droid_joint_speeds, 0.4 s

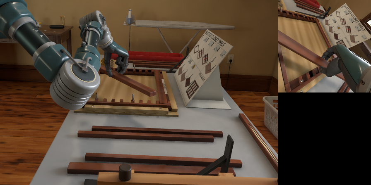R joints 40 40 -55 131 31 -86 50, 441 -38 142, 0 2 -100, 94 33 0, 25, tips 15 27 124, 24 66 125, 7 66 125, -10 43 56, -22 42 51. Torso joints 734. Base. Camera 166 -991 464, 34 86 -38, 93 -35 5

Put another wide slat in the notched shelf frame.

[0.35, -1.05, -0.30, -0.76, -0.57, -0.84, 0.92, 0.90, 0.002, -0.005, 0.003, 0.000, 0.000, 0.000, 0.000, 0.000, 0.000, 0.000, 0.000, 0.000, 0.000, 0.000, 0.000, -0.004, 0.000, 0.000, 0.000]
